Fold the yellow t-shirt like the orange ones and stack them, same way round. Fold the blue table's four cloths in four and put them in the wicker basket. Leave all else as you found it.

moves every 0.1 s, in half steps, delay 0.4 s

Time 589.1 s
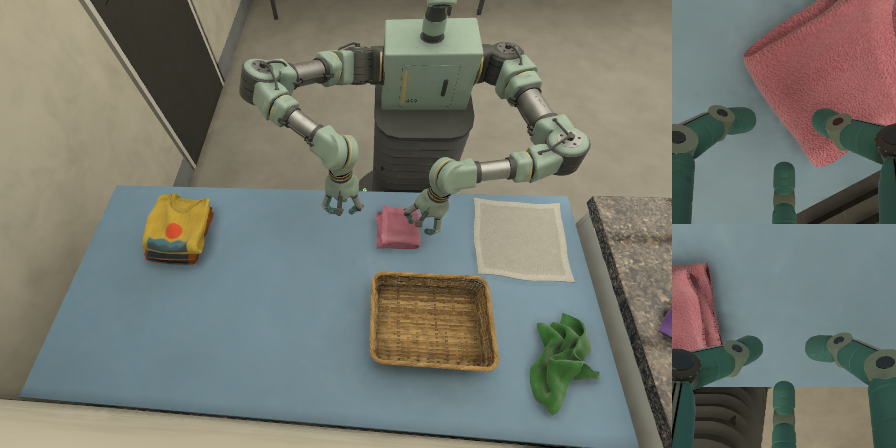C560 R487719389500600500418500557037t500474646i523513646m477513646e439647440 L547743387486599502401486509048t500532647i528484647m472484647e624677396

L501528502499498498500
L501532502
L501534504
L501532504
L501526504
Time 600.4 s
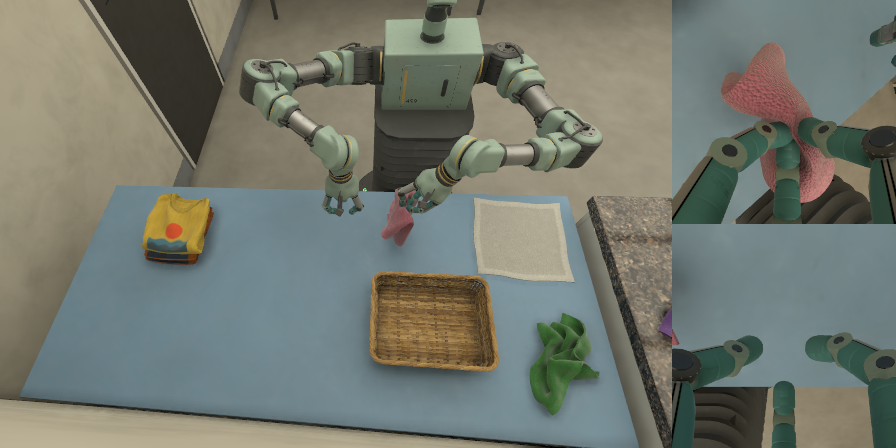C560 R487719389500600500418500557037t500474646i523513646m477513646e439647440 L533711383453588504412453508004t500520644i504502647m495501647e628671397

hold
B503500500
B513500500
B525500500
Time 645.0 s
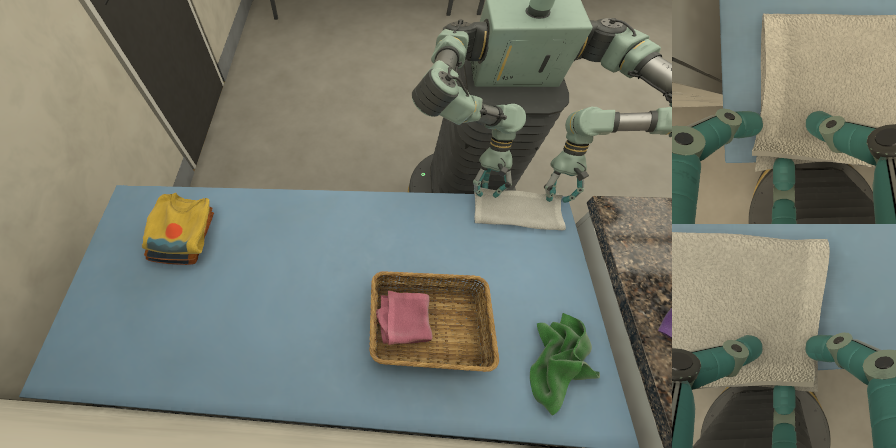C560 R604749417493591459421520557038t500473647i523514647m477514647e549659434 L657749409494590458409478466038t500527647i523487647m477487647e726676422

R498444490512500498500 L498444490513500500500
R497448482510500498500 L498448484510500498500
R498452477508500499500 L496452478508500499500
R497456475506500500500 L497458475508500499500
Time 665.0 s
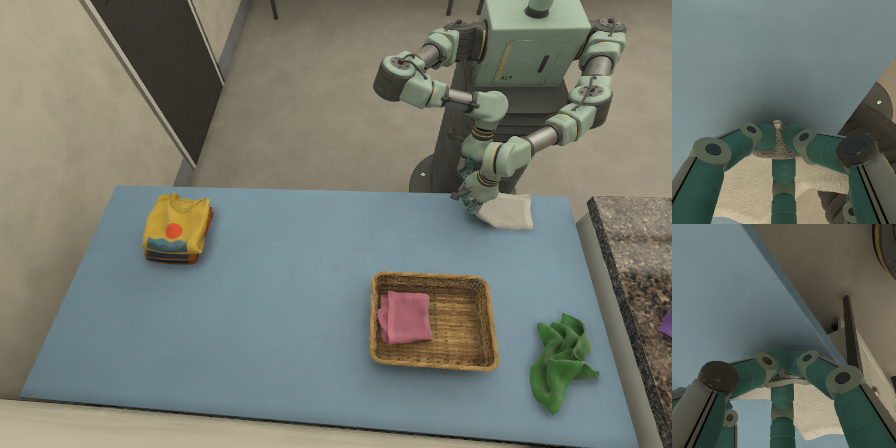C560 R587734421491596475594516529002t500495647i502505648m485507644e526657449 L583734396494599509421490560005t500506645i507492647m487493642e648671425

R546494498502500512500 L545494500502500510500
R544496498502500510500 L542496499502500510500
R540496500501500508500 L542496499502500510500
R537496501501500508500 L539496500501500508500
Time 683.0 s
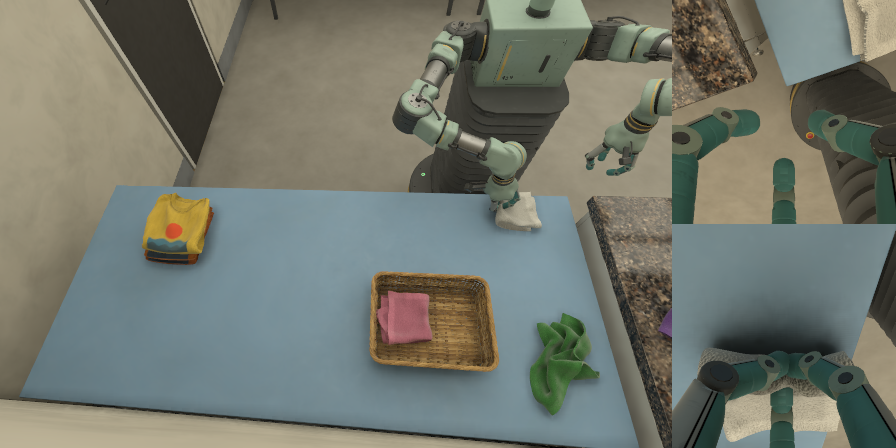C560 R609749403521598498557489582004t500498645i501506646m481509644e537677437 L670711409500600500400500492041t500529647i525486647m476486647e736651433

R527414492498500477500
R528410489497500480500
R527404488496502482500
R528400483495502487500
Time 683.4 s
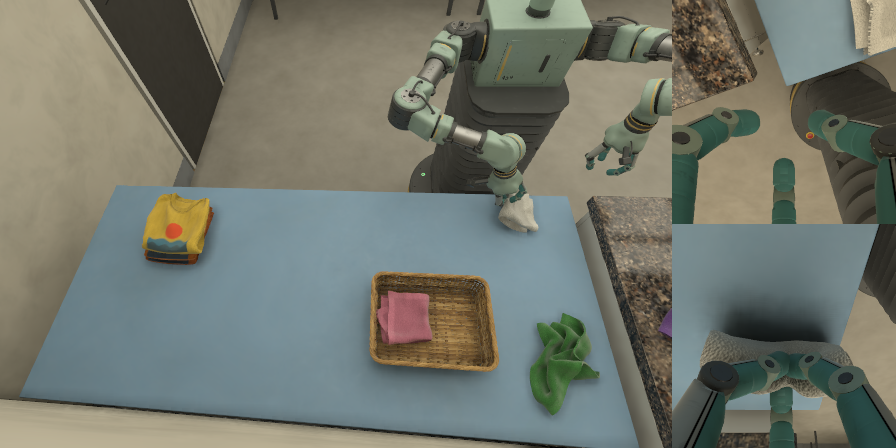C560 R612739402531595497555484582004t500498645i501507646m481509644e534675439 L670711409500600500400500492041t500529647i525486647m476486647e736651433

R526398479496502489500
R528398477496500491500
R527400475495500491500
R526406478494500496500
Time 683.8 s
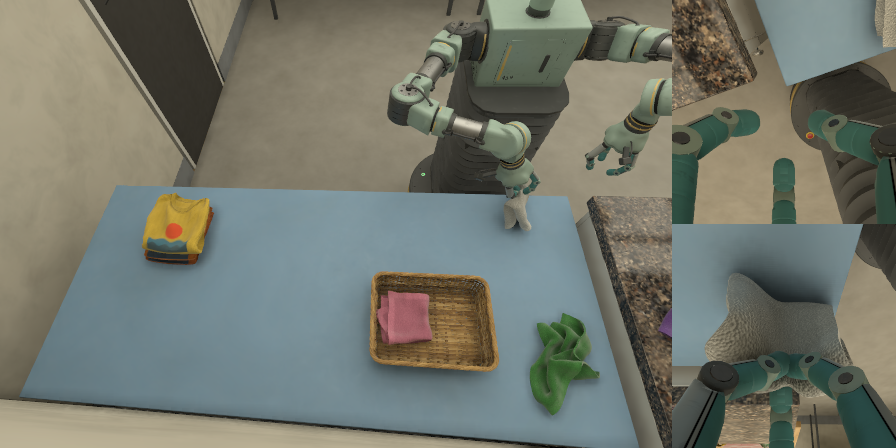C560 R616725399541591495554480582004t500498645i501507646m481508644e533672440 L670711409500600500400500492041t500529647i525486647m476486647e736651433

R523412476495502498500
R522418479496502500500
R520428480496502500500
R517440483496502500500
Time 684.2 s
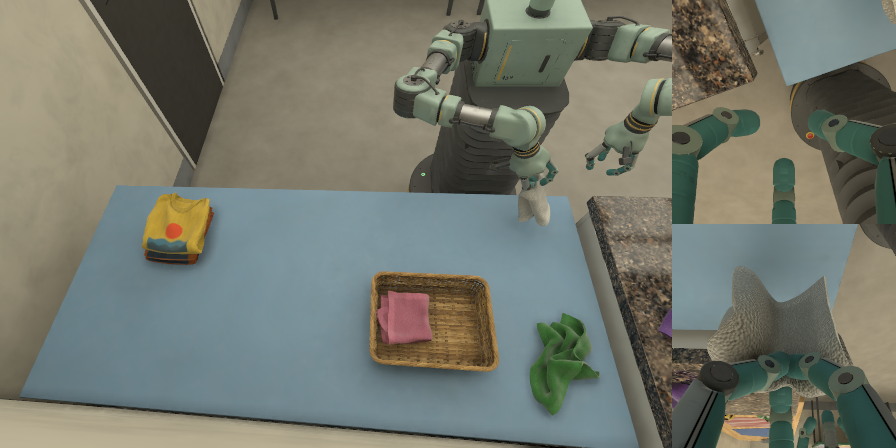C560 R621709395546589493553480582004t500498645i501507646m481508644e536665440 L670711409500600500400500492041t500529647i525486647m476486647e736651433

R512460487
hold
R502490499
hold
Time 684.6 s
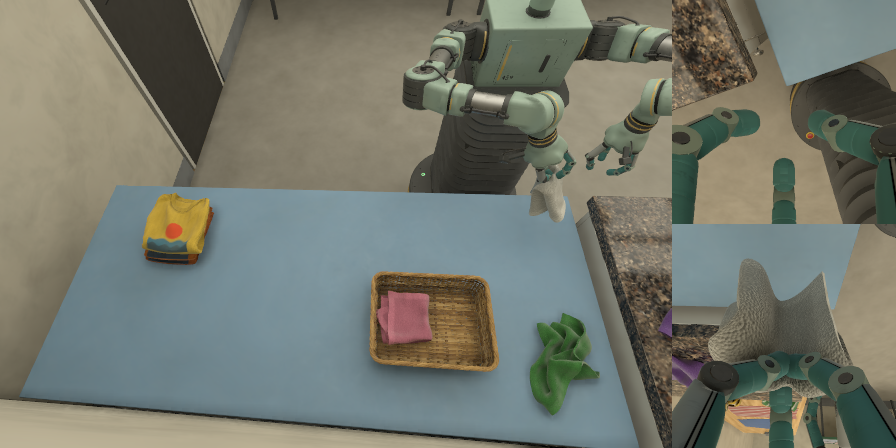C560 R624697391546588490553482582004t500498645i501507646m481508644e541658439 L670711409500600500400500492041t500529647i525486647m476486647e736651433

hold
hold
hold
hold
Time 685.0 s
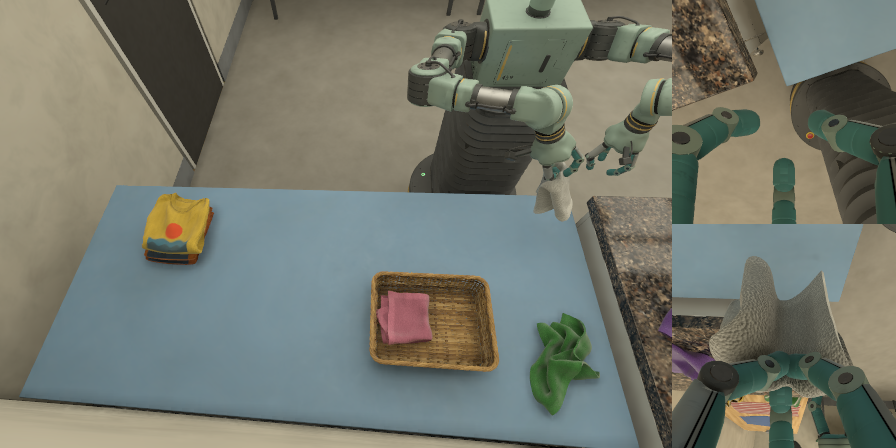C560 R626693390546588489554482582004t500498645i501507646m481508644e544655438 L670711409500600500400500492041t500529647i525486647m476486647e736651433

hold
hold
hold
hold
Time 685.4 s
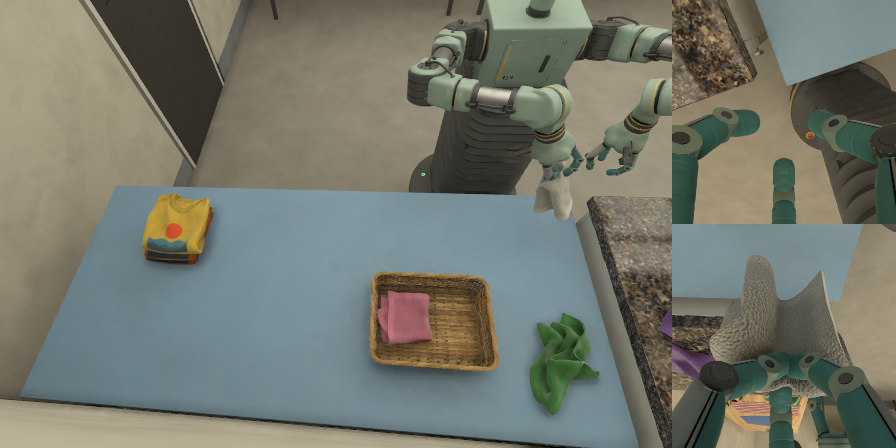C560 R626693390546588489554482582004t500498645i501507646m481508644e544655438 L670711409500600500400500492041t500529647i525486647m476486647e736651433

B503495500
B507486500
B514475500
B519465500
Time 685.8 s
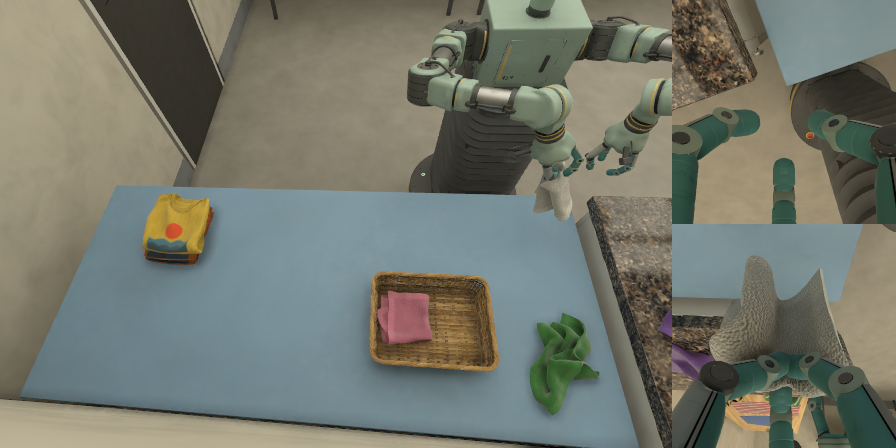C560 R626693390546588489554482582004t500498645i501507646m481508644e544655438 L670711409500600500400500492041t500529647i525486647m476486647e736651433

B524456500
B528449500
B531443500
B533439500
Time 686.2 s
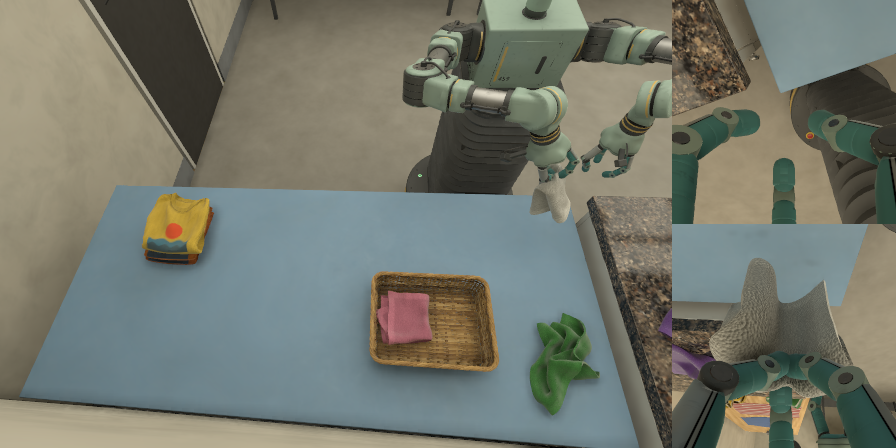C560 R620693388545589489554483582004t500498645i501507646m481508644e539655436 L665711406499600500400499492041t500529647i525486647m476486647e731651431

B534437500
B535437500
B534438500
B533441500
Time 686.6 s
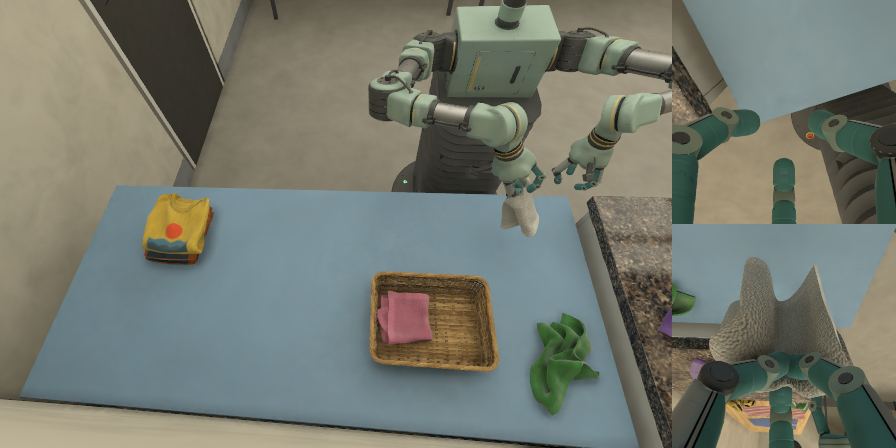C560 R597694378546588489554482582004t500498645i501507646m481508644e518655427 L642711396500600500400500492041t500529647i525486647m476486647e711651422

B530446500
B526453500
L504498505500500500500 B521461500
B516470500
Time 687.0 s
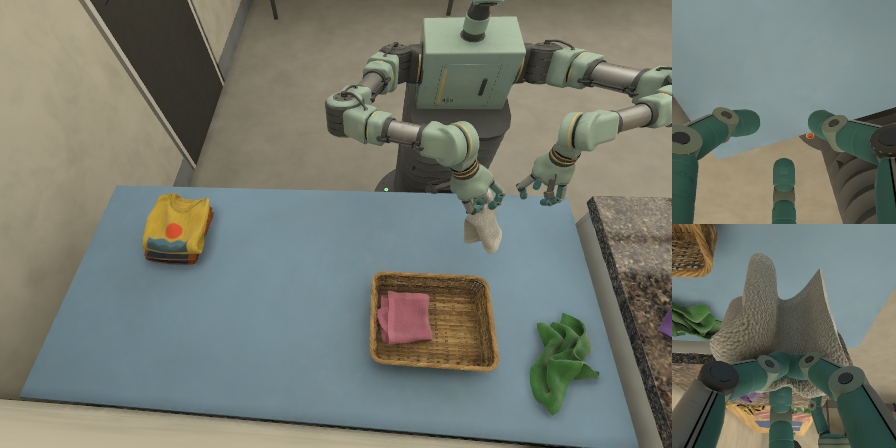C560 R571694366546588489554482582004t500498645i501507646m481508644e492655416 L615711385500600500400500492041t500529647i525486647m476486647e685651411

B511480500
hold
hold
hold
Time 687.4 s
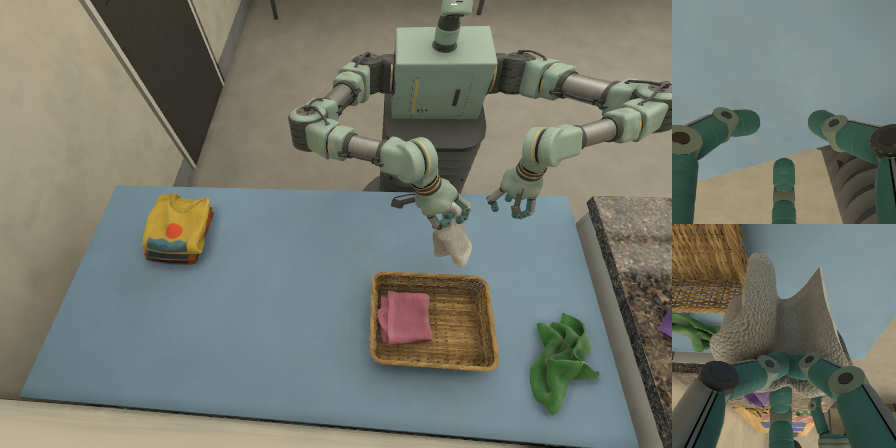C560 R551694358546588489554482582004t500498645i501507646m481508644e472655407 L596711377501600500400501492041t500529647i525486647m476486647e664651403

hold
hold
hold
hold
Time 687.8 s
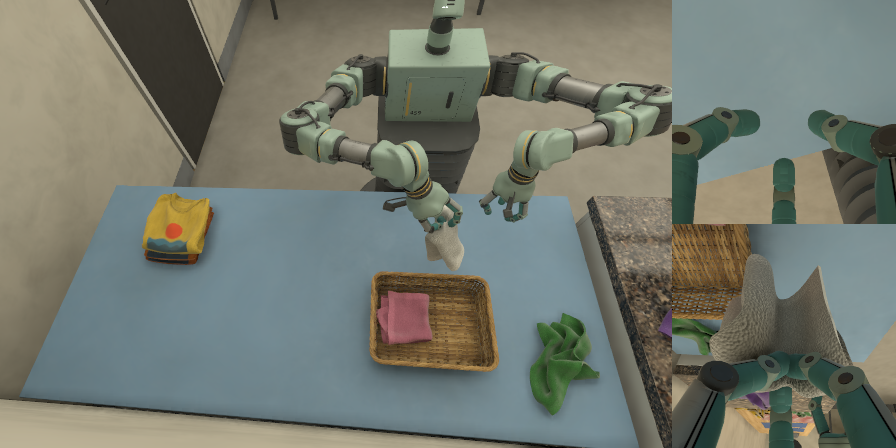C560 R548693357546588489554482582004t500498645i501507646m481508644e466655405 L593711376500600500400500492041t500529647i525486647m476486647e659651400

hold
hold
hold
hold
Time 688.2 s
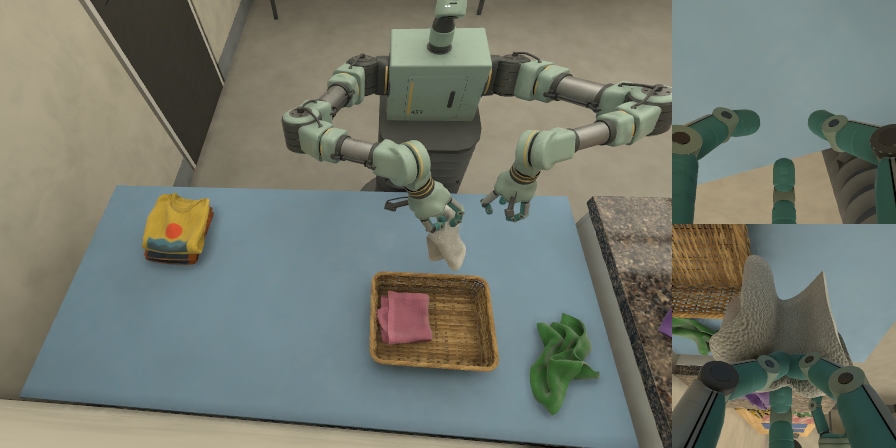C560 R548694357546588489554482582004t500498645i501507646m481508644e466655405 L593711376500600500400500492041t500529647i525486647m476486647e659651400

hold
hold
R499498503
hold
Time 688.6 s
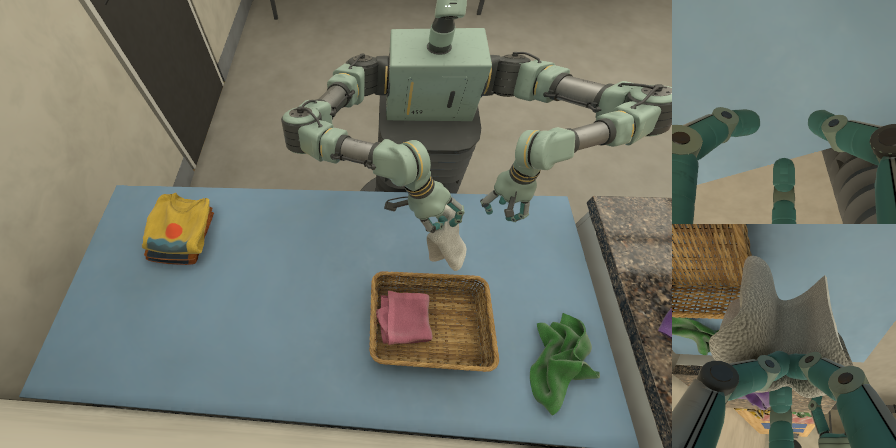C560 R548693357546588489554482582004t500498645i501507646m481508644e466655405 L593711376500600500400500492041t500529647i525486647m476486647e659651400

hold
hold
hold
hold
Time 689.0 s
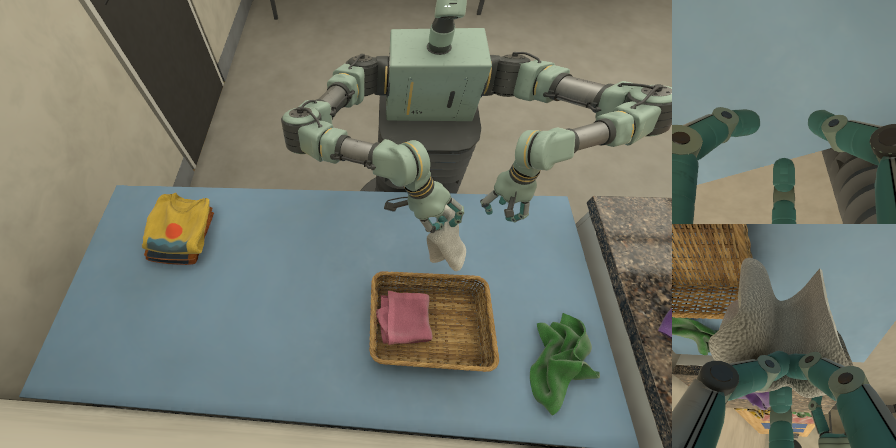C560 R548693357546588489554482582004t500498645i501507646m481508644e466655405 L593711376500600500400500492041t500529647i525486647m476486647e659651400

hold
hold
hold
hold
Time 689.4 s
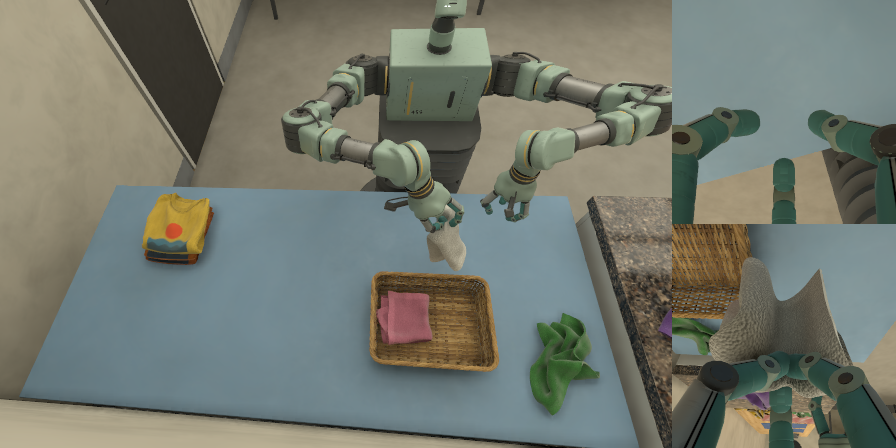C560 R548694357546588489554482582004t500498645i501507646m481508644e466655405 L593711376500600500400500492041t500529647i525486647m476486647e659651400

hold
hold
hold
hold
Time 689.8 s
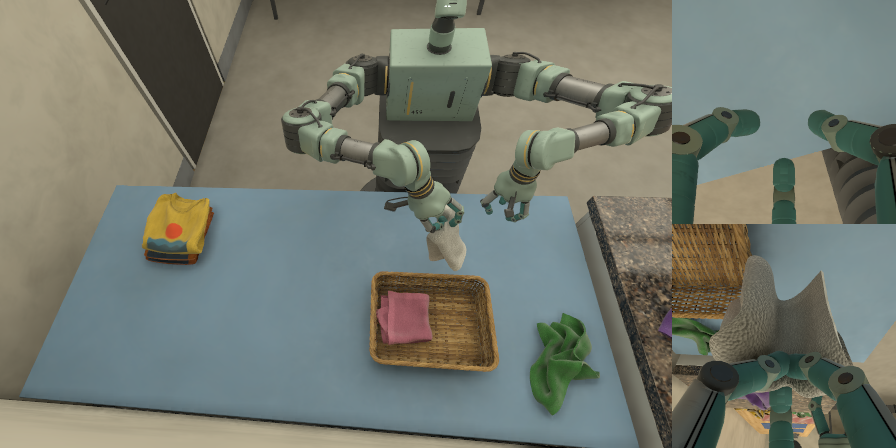C560 R548694357546588489554482582004t500498645i501507646m481508644e466655405 L593711376500600500400500492041t500529647i525486647m476486647e659651400

hold
hold
hold
hold
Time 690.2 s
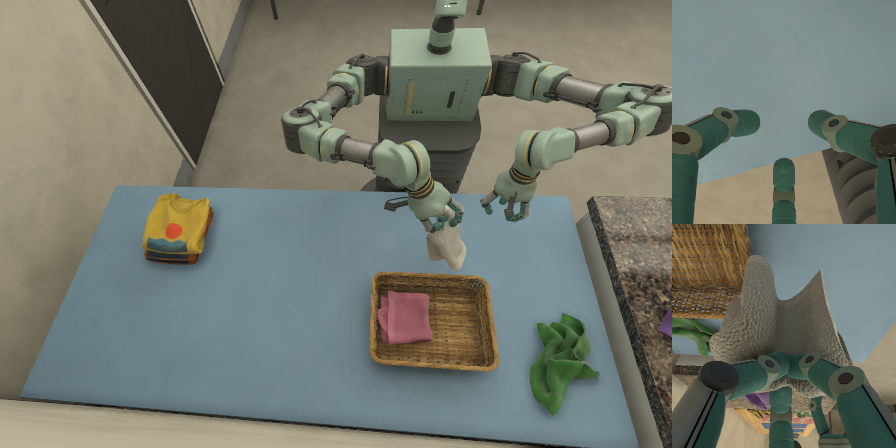C560 R548694357546588489554482582004t500498645i501507646m481508644e466655405 L593711376500600500400500492041t500529647i525486647m476486647e659651400

hold
R506494493
R513490484497500499500
R522484473496502500500
R525482465494502500500
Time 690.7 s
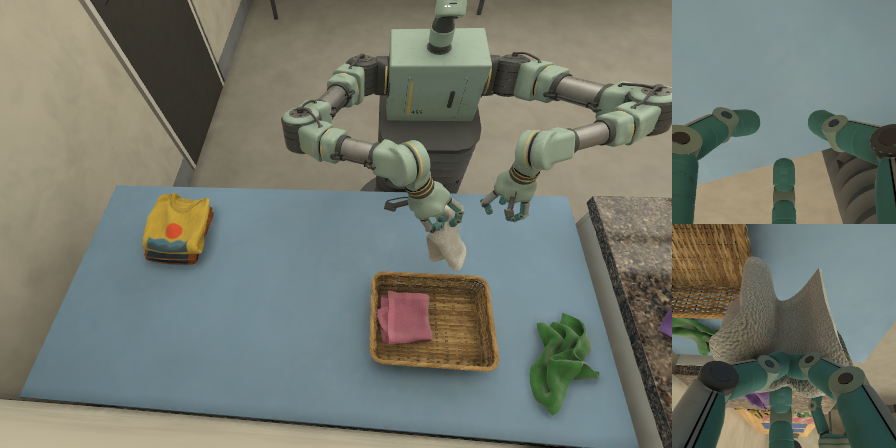C560 R548693357546588489554482582004t500498645i501507646m481508644e466655405 L593711376500600500400500492041t500529647i525486647m476486647e659651400

R531482458494502500500
R534482453494502500500
R538484447491502499500
R540486442491502499500
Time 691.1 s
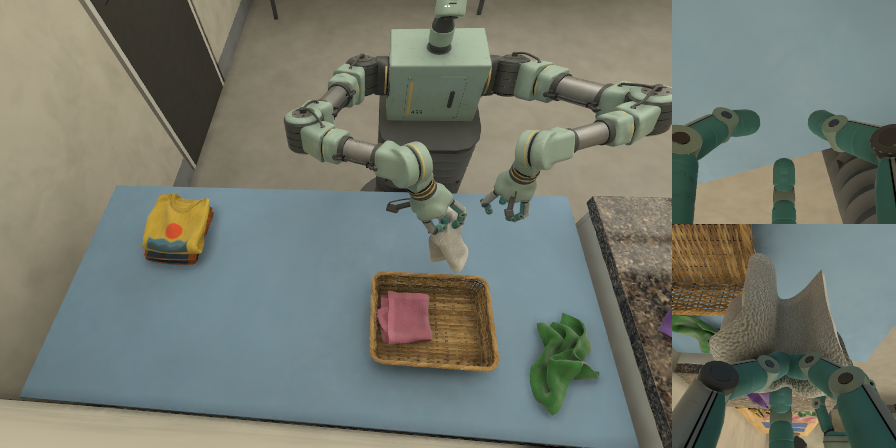C560 R550693355546588489554483583004t500498645i501507646m481508644e469655404 L593711376500600500400500492041t500529647i525486647m476486647e659651400

R542492435491502499500
R542496431491502499500
R545500426489502500500
R546502423489504500500
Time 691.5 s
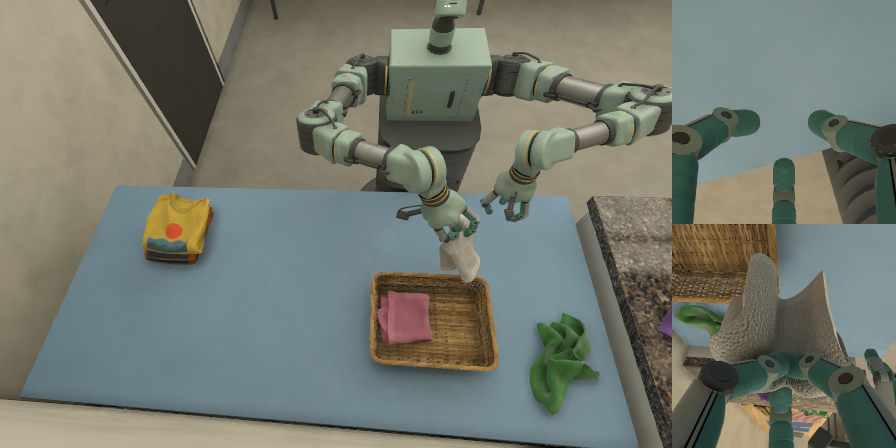C560 R554690348545588486554485583004t500498645i501507646m481508644e477653402 L593711376500600500400500492041t500529647i525486647m476486647e659651400

R544504424489504500500
R539506428489504500500
R534514436489502500500
R526524443492502501500
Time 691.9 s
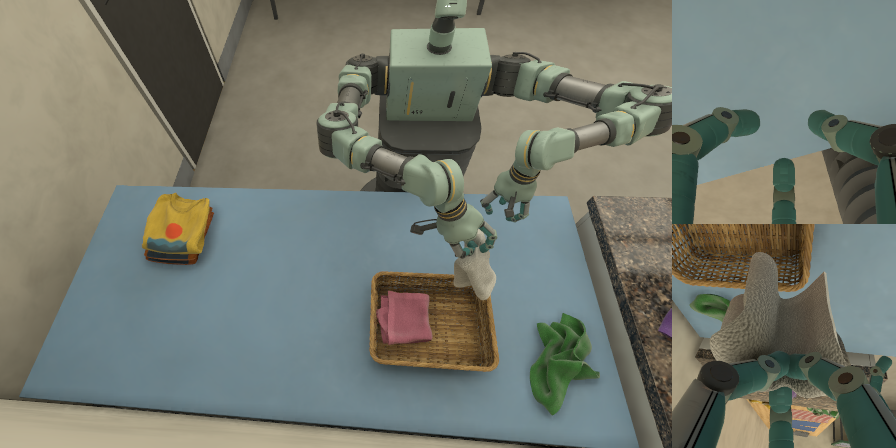C560 R562689336545587481555489583004t500498645i501507646m481508644e489653398 L593711376500600500400500492041t500529647i525486647m476486647e659651400

R519544454494502500500
R516560462
R512568474496502500500
R509568484
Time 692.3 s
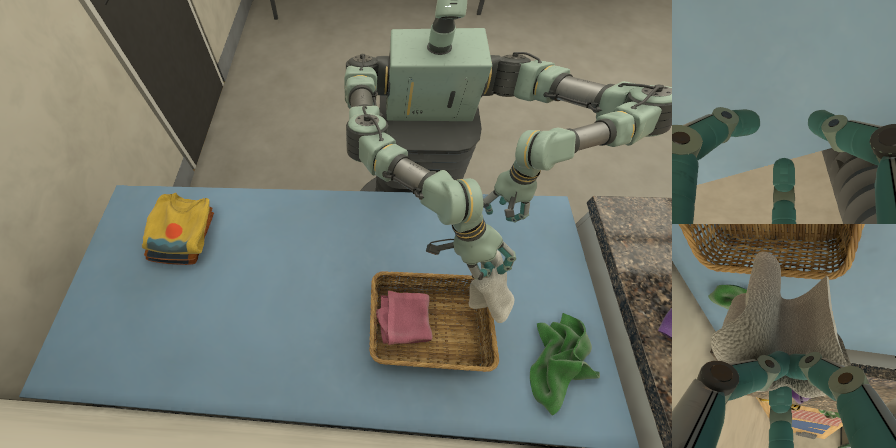C560 R569691323545586476556494582004t500498645i501507646m481508644e506655396 L593711376500600500400500492041t500529647i525486647m476486647e659651400

R504562494
R502556499
R500548504
R498540505
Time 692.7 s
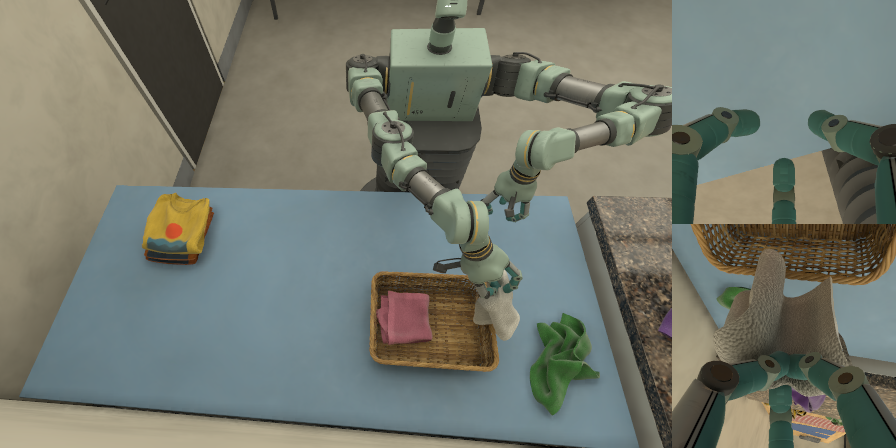C560 R572699315544586474557496582004t500498645i501507646m481508644e519662395 L593711376500600500400500492041t500529647i525486647m476486647e659651400

R498526507
hold
hold
hold
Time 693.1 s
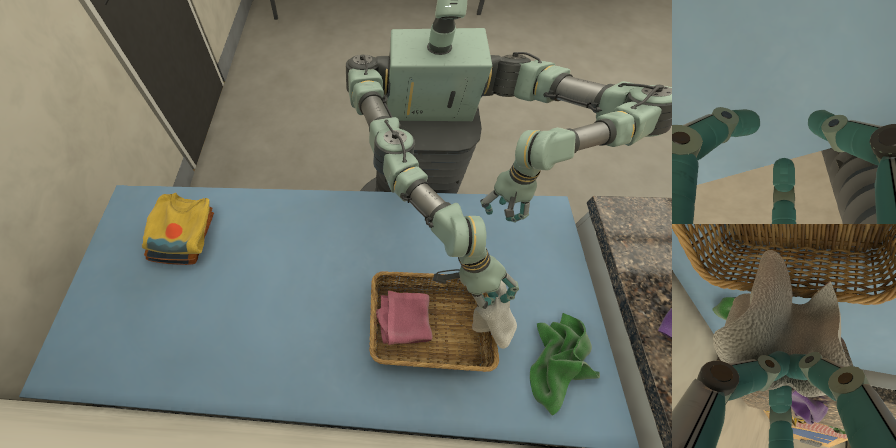C560 R573709313544586473557497582004t500498645i501507646m481508644e519667394 L593711376500600500400500492041t500529647i525486647m476486647e659651400

hold
hold
hold
hold
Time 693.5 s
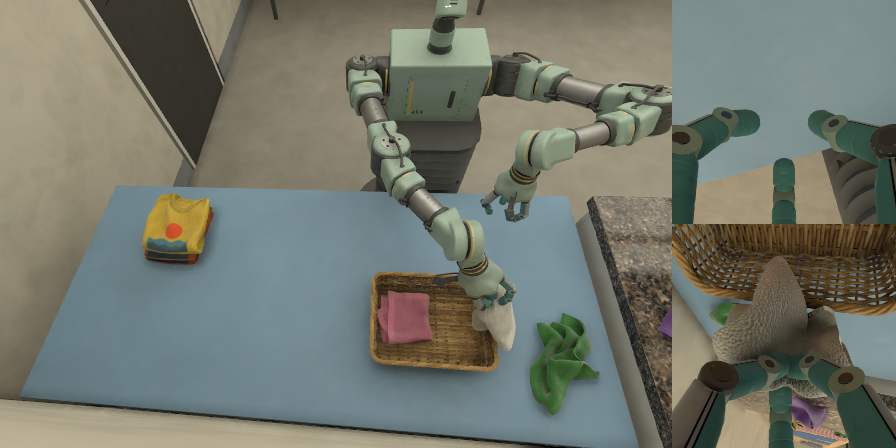C560 R574713313544586473557497582004t500498645i501507646m481508644e518669394 L593711376500600500400500492041t500529647i525486647m476486647e659651400

R492492507
R486488507
R478484508
R471486509
R469490509
R467494510
R469498509
R473500508
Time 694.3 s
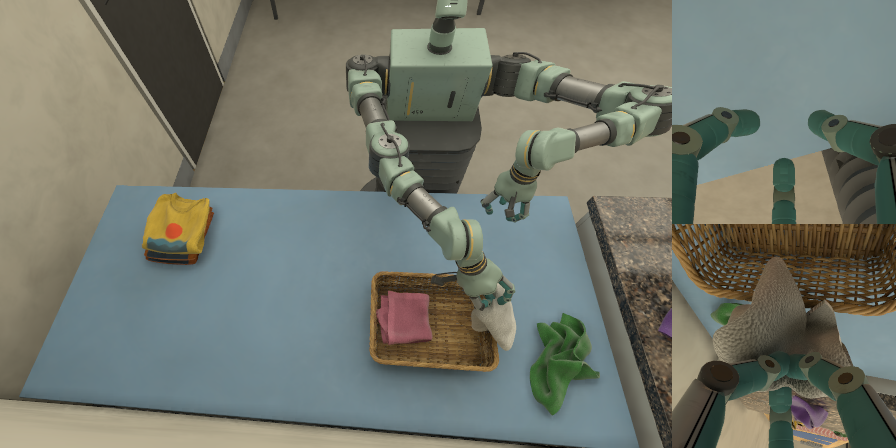C560 R572712313544586473557497582004t500498645i501507646m481508644e516669394 L593711376500600500400500492041t500529647i525486647m476486647e659651400

hold
R489500506
hold
hold
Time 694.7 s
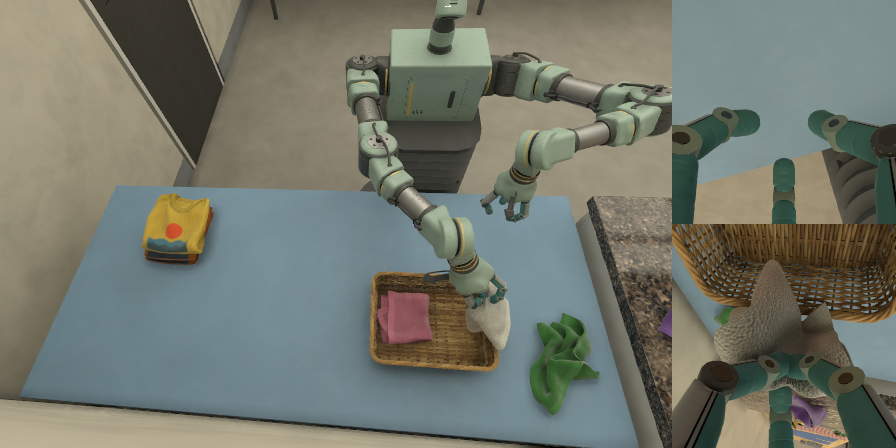C560 R568711314544586473557497582004t500498645i501507646m481508644e509668393 L593711376500600500400500492041t500529647i525486647m476486647e659651400

hold
hold
hold
R496496508
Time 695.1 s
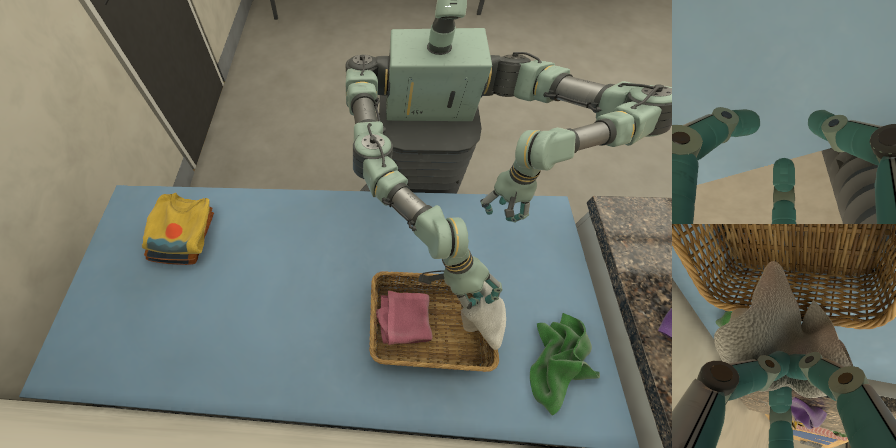C560 R566711314544585473557497582004t500498645i501507646m481508644e507668393 L593711376500600500400500492041t500529647i525486647m476486647e659651400

hold
hold
R496496506
hold
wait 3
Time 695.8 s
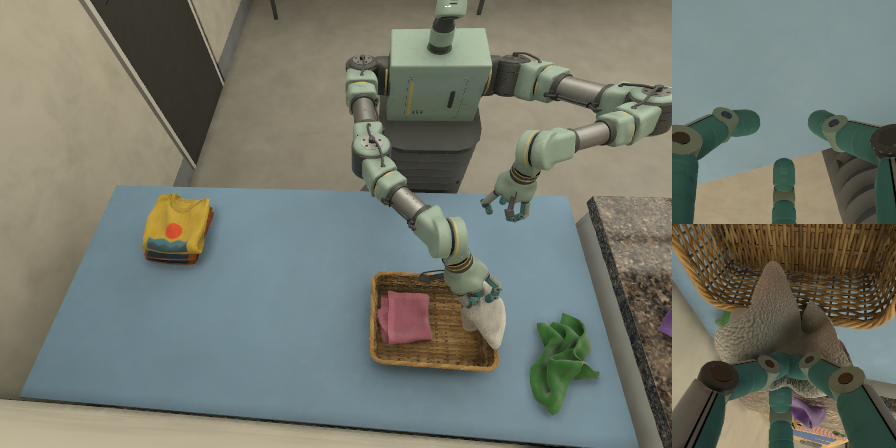C560 R565711315544586473557497582004t500498645i501507646m481508644e506668393 L593711376500600500400500492041t500529647i525486647m476486647e659651400

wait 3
R493492505500500500500
R489486504
R482480504501500502500
R479478506503500503500
R474480505
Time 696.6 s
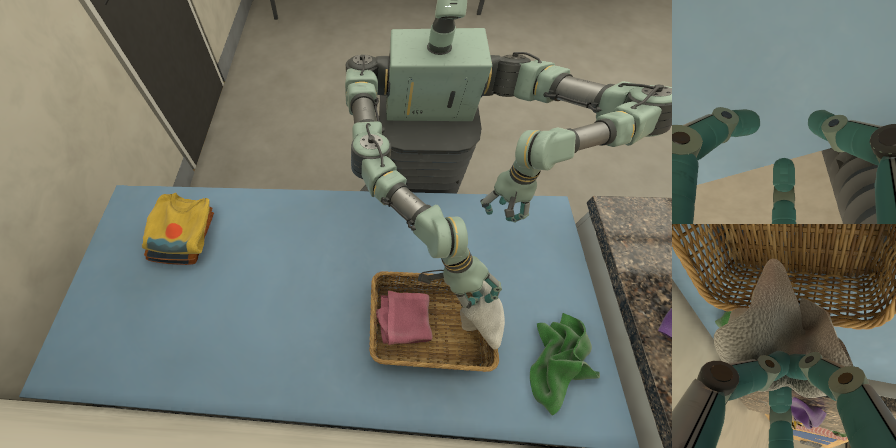C560 R565711315544585473557497582004t500498645i501507646m481508644e506668393 L593711376500600500400500492041t500529647i525486647m476486647e659651400

R472484506501500504500
R471488507
R473492508
R481496507501500502500
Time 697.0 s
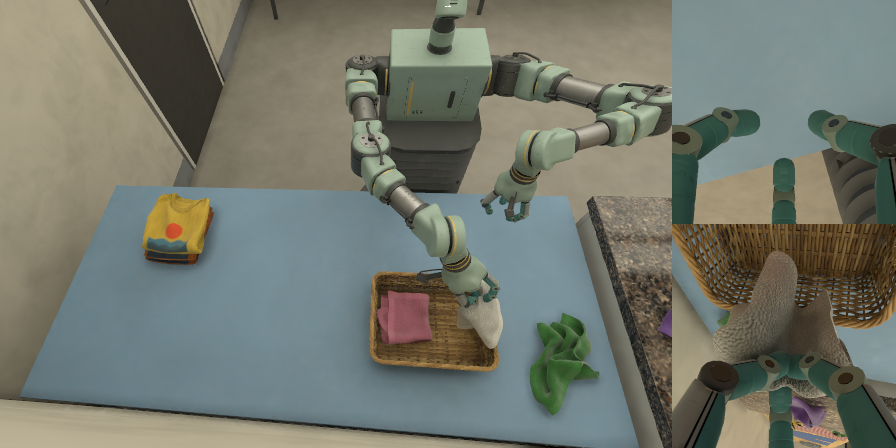C560 R563709315543586473557497582004t500498645i501507646m481508644e506666393 L593711376500600500400500492041t500529647i525486647m476486647e659651400

hold
R496498506
hold
hold
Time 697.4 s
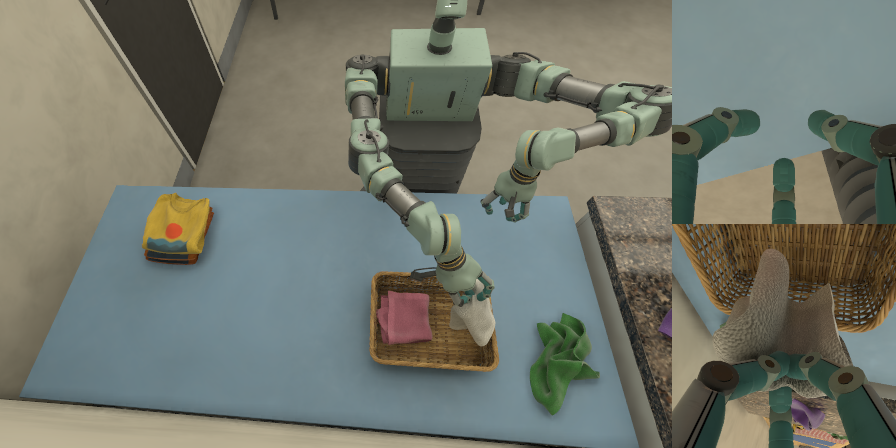C560 R559707315542587474557497582004t500498645i501507646m481508644e504665394 L593711376500600500400500492041t500529647i525486647m476486647e659651400

hold
hold
hold
hold
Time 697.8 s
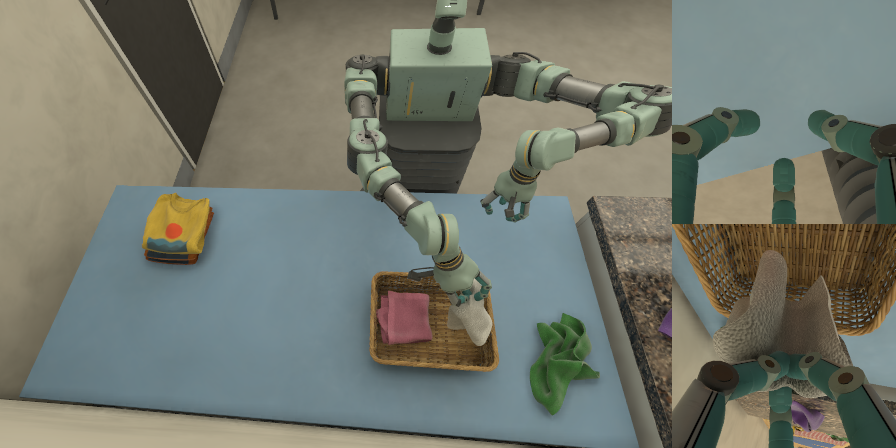C560 R558707315541587474557497582004t500498645i501507646m481508644e503665394 L593711376500600500400500492041t500529647i525486647m476486647e659651400

hold
hold
hold
hold
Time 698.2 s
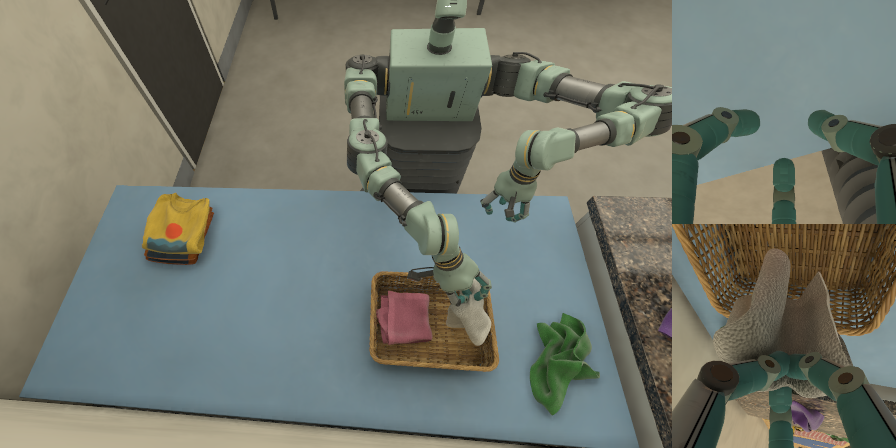C560 R558707315541587475557497582004t500498645i501507646m481508644e503665394 L593711376500600500400500492041t500529647i525486647m476486647e659651400

hold
hold
hold
hold
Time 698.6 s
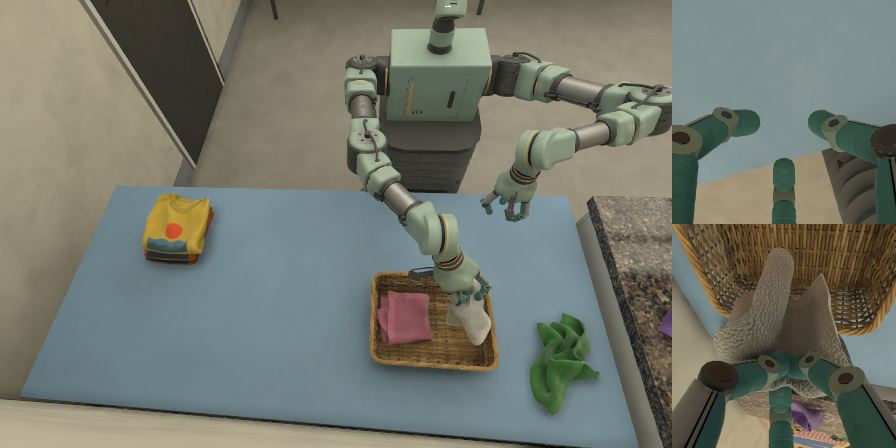C560 R558707315541587475557497582004t500498645i501507646m481508644e503665394 L593711376500600500400500492041t500529647i525486647m476486647e659651400

hold
hold
hold
hold
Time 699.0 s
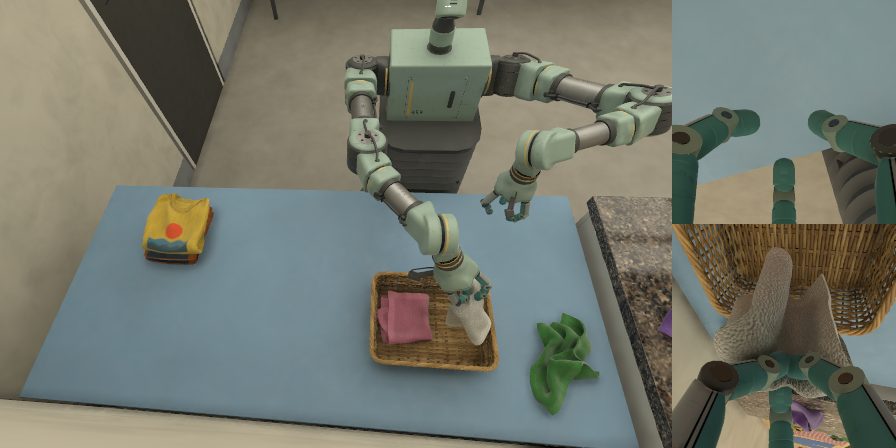C560 R558707315541587475557497582004t500498645i501507646m481508644e503665394 L593711376500600500400500492041t500529647i525486647m476486647e659651400

hold
hold
hold
hold
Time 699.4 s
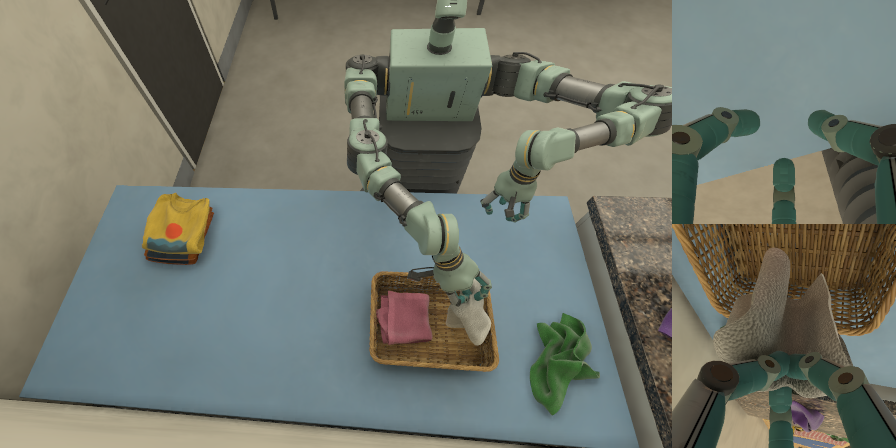C560 R558707315541587475557497582004t500498645i501507646m481508644e503665394 L593711376500600500400500492041t500529647i525486647m476486647e659651400

hold
R504502505
R512506504499500498500
R520512503499500496500
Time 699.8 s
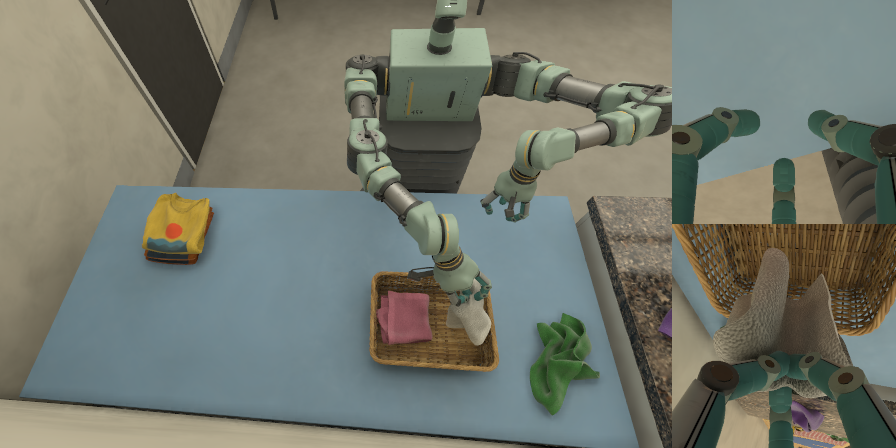C560 R558707315541587475557497582004t500498645i501507646m481508644e503665394 L593711376500600500400500492041t500529647i525486647m476486647e659651400

R525514504
R527516503498502494500
R527516503
R529518502498502494500
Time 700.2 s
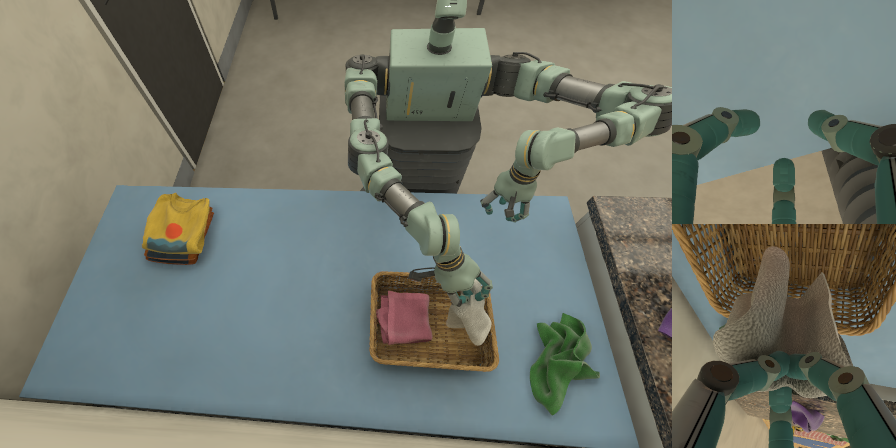C560 R559708315541587475557497582004t500498645i501507646m481508644e504665394 L593711376500600500400500492041t500529647i525486647m476486647e659651400

R532518501497500493500
R535518502497500493500
R532516501496500491500
R525518504497500493500
